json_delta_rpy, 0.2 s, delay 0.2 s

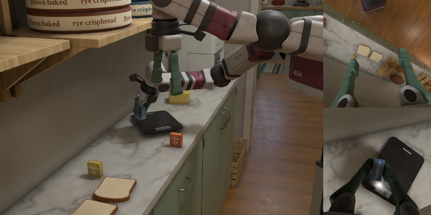R 388 -606 966, 15 -49 -86, -96 -28 -1, 21. L 525 -53 1242, 0 0 -100, 0 100 0, 100. Camera 894 753 1505, -38 -86 -34, -91 41 -2

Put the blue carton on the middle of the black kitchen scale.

{"right": {"position": {"x": -23.4, "y": -7.1, "z": -4.8}, "rotation": {"roll": -0.1, "pitch": -0.3, "yaw": -5.1}, "grip": 0.19}, "left": {"position": {"x": 0.0, "y": -0.1, "z": 0.0}}}
